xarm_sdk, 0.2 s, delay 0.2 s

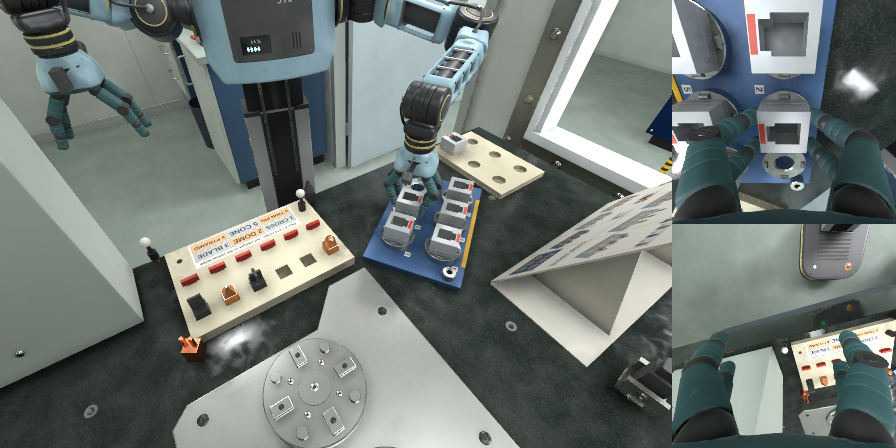R 333 -351 252, 0 0 -100, 0 100 0, 112, tips 19 -66 131, 19 66 131, -19 66 131, -19 -66 131. L 481 211 62, 0 1 -100, -66 -75 -1, 45, tips 19 30 130, 19 -31 131, -19 -31 131, -19 30 131. Base. Camera 969 -100 548, -68 19 -71, 29 96 -2
right.set_servo_cartesian([332.8, -351.1, 252.1, 179.9, -0.1, 180.0])
right.set_gripper_position(850)
right.move_thumb(18.6, -65.9, 131.2)
right.move_index(18.6, 65.7, 131.2)
right.move_middle(-18.6, 65.7, 131.2)
right.move_ring(-18.6, -65.7, 131.2)
left.set_servo_cartesian([481.5, 210.7, 61.9, -179.5, 0.7, -41.5])
left.set_gripper_position(339)
left.move_thumb(18.6, 30.0, 130.3)
left.move_index(18.6, -30.8, 130.6)
left.move_middle(-18.6, -30.6, 130.9)
left.move_ring(-18.6, 30.3, 130.6)
base.move(0.0, 0.0, 0.0)

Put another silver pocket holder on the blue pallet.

right.set_servo_cartesian([333.0, -351.0, 252.0, 179.9, 0.0, 180.0])
left.set_servo_cartesian([481.5, 210.7, 60.4, -179.6, 0.7, -41.5])
left.set_gripper_position(416)
left.move_thumb(18.6, 36.2, 130.3)
left.move_index(18.6, -36.9, 130.6)
left.move_middle(-18.6, -36.7, 130.9)
left.move_ring(-18.6, 36.5, 130.6)
base.move(-0.1, 0.1, 0.0)
